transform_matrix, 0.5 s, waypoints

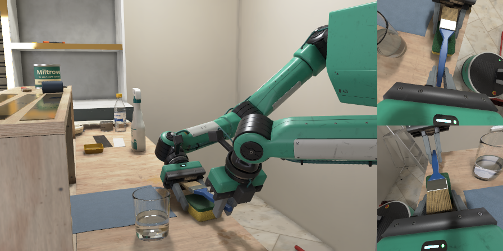R 685 36 18, -11 85 -51, 99 14 1, 55. L 668 159 46, 7 -50 -86, -99 -14 0, 17. Camera 957 794 351, -31 -94 -17, -95 32 -1
right matrix: -0.078 0.991 -0.112 0.685 0.507 0.136 0.851 0.036 0.858 0.009 -0.513 0.018; gripper: 0.055
left matrix: 0.122 -0.990 0.067 0.668 -0.854 -0.139 -0.502 0.159 0.506 0.004 -0.862 0.046; gripper: 0.017

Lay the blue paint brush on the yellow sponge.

right matrix: -0.078 0.991 -0.112 0.685 0.507 0.136 0.851 0.036 0.858 0.009 -0.513 0.017; gripper: 0.053
left matrix: 0.124 -0.990 0.065 0.668 -0.851 -0.140 -0.506 0.160 0.510 0.007 -0.860 0.028; gripper: 0.044
